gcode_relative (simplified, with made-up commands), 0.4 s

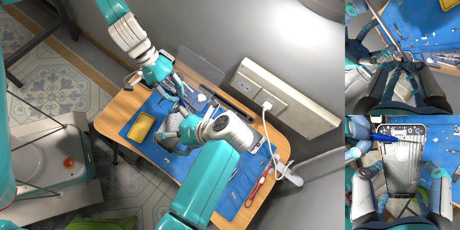R 571 -143 129, -39 41 -82, -13 -91 -40, 96, tips 0 -55 124, 53 0 124, 0 54 123, -56 0 124. L 603 -54 162, 43 -58 -69, -63 36 -69, 4, tips 0 9 123, 9 0 123, 0 -8 123, -10 0 123. Base. Camera 474 -329 785, 15 33 -93, 95 -30 5

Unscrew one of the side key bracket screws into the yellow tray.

T1 G91 G1 X0.0 Y0.0 Z0.0 A0.0 B0.0 C0.0 S80.6
T2 G91 G1 X0.1 Y-1.2 Z-1.3 A-5.3 B9.1 C10.1 S0.0
